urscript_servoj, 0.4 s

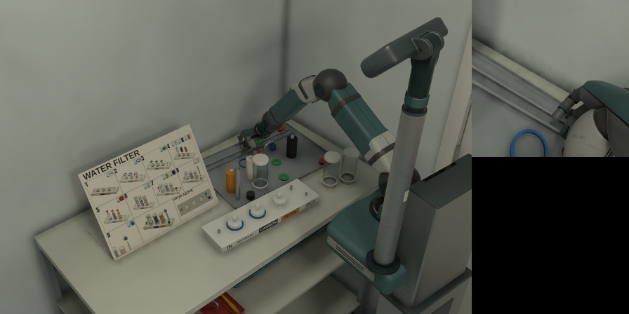R joints -2 53 89 1 12, 720 44 51, 2 13 -99, 99 -13 0, 39, tips 15 10 115, 15 84 115, 6 43 74. Torso joints 691. Base. Camera -696 1084 1378, 65 -46 -61, -58 -81 -1
servoj([-0.0330, 0.9188, 1.5518, 0.0165, 0.2114])
rq_move(152)
set_thumb([0.015, 0.010, 0.115])
set_index([0.015, 0.084, 0.115])
set_middle([0.006, 0.043, 0.074])
set_torso([0.691])
set_base([0.000, 0.000, 0.0000])

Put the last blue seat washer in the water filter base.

servoj([-0.0327, 0.9676, 1.5378, -0.0190, 0.2112])
